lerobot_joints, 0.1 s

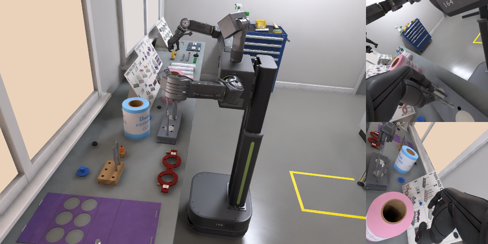R joints 2 101 11 97 125 -72 -38, 444 -420 1135, 0 0 -100, 70 71 0, 20, tips 14 16 91, 14 61 91, 5 36 62, -9 33 56, -18 33 50. L joints 111 41 -113 122 124 -44 -41, 368 34 1012, 0 0 -100, 25 97 0, 3, tips 13 -32 105, 20 -47 105, 4 -49 105, -8 -35 47, -18 -35 43. Torso joints 723. Base. Camera 191 1368 1735, 7 -83 -55, -99 -12 5
{"right_j1.pos": 2.3, "right_j2.pos": 101.2, "right_j3.pos": 10.8, "right_j4.pos": 96.5, "right_j5.pos": 124.8, "right_j6.pos": -71.5, "right_j7.pos": -38.2, "right_grip.pos": 25, "right_thumb_x.pos": 13.8, "right_thumb_y.pos": 16.4, "right_thumb_z.pos": 90.5, "right_index_x.pos": 13.9, "right_index_y.pos": 61.4, "right_index_z.pos": 91.3, "right_middle_x.pos": 5.4, "right_middle_y.pos": 36.5, "right_middle_z.pos": 62.3, "right_ring_x.pos": -8.6, "right_ring_y.pos": 33.4, "right_ring_z.pos": 55.6, "right_little_x.pos": -18.2, "right_little_y.pos": 32.9, "right_little_z.pos": 49.8, "left_j1.pos": 111.1, "left_j2.pos": 41.4, "left_j3.pos": -112.9, "left_j4.pos": 121.9, "left_j5.pos": 123.5, "left_j6.pos": -43.6, "left_j7.pos": -41.5, "left_grip.pos": 4, "left_thumb_x.pos": 12.9, "left_thumb_y.pos": -32.4, "left_thumb_z.pos": 104.6, "left_index_x.pos": 20.4, "left_index_y.pos": -47.2, "left_index_z.pos": 105.4, "left_middle_x.pos": 4.5, "left_middle_y.pos": -49.4, "left_middle_z.pos": 105.0, "left_ring_x.pos": -8.0, "left_ring_y.pos": -35.4, "left_ring_z.pos": 47.2, "left_little_x.pos": -18.2, "left_little_y.pos": -34.9, "left_little_z.pos": 42.9, "t1.pos": 723.2, "forward.pos": 0.0, "left.pos": 0.0, "turn_left.pos": 0.0}

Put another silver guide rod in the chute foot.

{"right_j1.pos": 2.3, "right_j2.pos": 101.3, "right_j3.pos": 10.8, "right_j4.pos": 96.4, "right_j5.pos": 124.9, "right_j6.pos": -71.6, "right_j7.pos": -38.3, "right_grip.pos": 25, "right_thumb_x.pos": 13.4, "right_thumb_y.pos": 15.7, "right_thumb_z.pos": 90.4, "right_index_x.pos": 13.5, "right_index_y.pos": 61.5, "right_index_z.pos": 91.0, "right_middle_x.pos": 5.4, "right_middle_y.pos": 36.5, "right_middle_z.pos": 61.8, "right_ring_x.pos": -8.7, "right_ring_y.pos": 34.0, "right_ring_z.pos": 54.8, "right_little_x.pos": -18.0, "right_little_y.pos": 32.9, "right_little_z.pos": 49.8, "left_j1.pos": 108.7, "left_j2.pos": 40.6, "left_j3.pos": -115.7, "left_j4.pos": 121.9, "left_j5.pos": 120.5, "left_j6.pos": -40.1, "left_j7.pos": -42.0, "left_grip.pos": 0, "left_thumb_x.pos": 13.7, "left_thumb_y.pos": -43.0, "left_thumb_z.pos": 100.4, "left_index_x.pos": 19.1, "left_index_y.pos": -42.3, "left_index_z.pos": 103.7, "left_middle_x.pos": 4.5, "left_middle_y.pos": -43.9, "left_middle_z.pos": 102.4, "left_ring_x.pos": -8.1, "left_ring_y.pos": -35.1, "left_ring_z.pos": 47.4, "left_little_x.pos": -18.0, "left_little_y.pos": -34.9, "left_little_z.pos": 42.8, "t1.pos": 722.4, "forward.pos": 0.0, "left.pos": 0.0, "turn_left.pos": 0.0}
